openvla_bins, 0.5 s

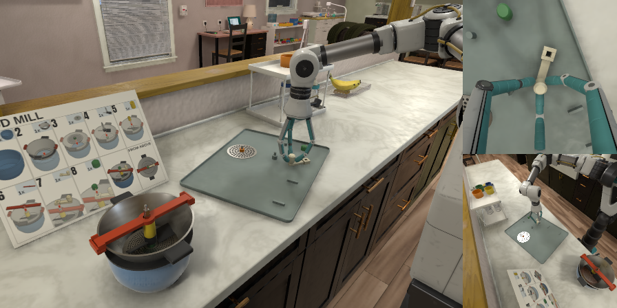R 194 11 966, -2 88 48, 7 48 -87, 20, tips 0 -15 199, 14 8 199, -15 8 199. Base. Camera 504, 2 -88 -48

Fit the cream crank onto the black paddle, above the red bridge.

128 119 122 128 128 128 5 128 130 127 125 126 127 131 127 127 128 128 128
